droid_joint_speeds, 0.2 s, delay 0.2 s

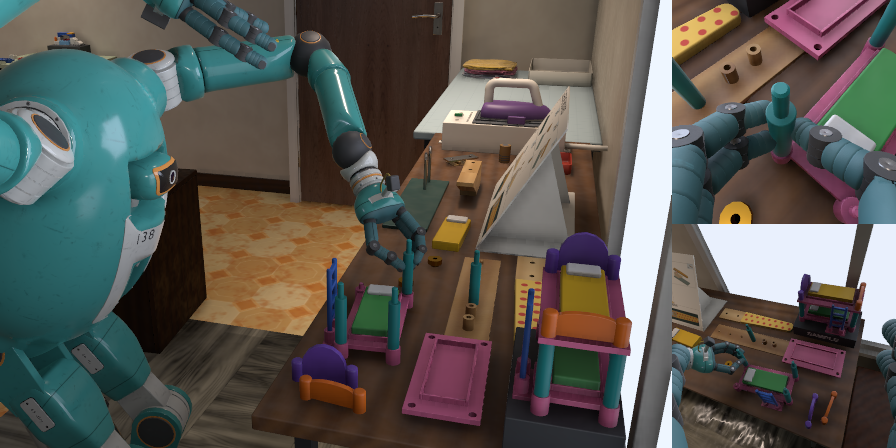R joints 64 113 19 130 -76 73 -36, 402 -237 485, 83 24 -50, 24 -97 -8, 126, tips 0 -75 146, 12 74 147, -12 74 147. L joints 111 57 -102 106 -133 20 -39, 583 1 83, 46 -61 -65, -82 -57 -4, 8, tips 0 12 143, 12 -14 146, -12 -12 145. Torso joints 411. Base. Camera 611 -1115 599, -12 92 -37, 99 13 -1

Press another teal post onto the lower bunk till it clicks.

[0.00, 0.00, 0.00, -0.01, 0.00, 0.00, -0.01, 0.00, 0.000, 0.000, 0.000, 0.000, 0.000, 0.000, 0.000, 0.000, 0.000, -0.03, -0.01, 0.01, -0.02, -0.02, -0.01, 0.00, 1.00, 0.000, 0.000, 0.000, 0.000, 0.000, 0.000, 0.000, 0.000, 0.000, -0.001, 0.000, 0.000, 0.00]
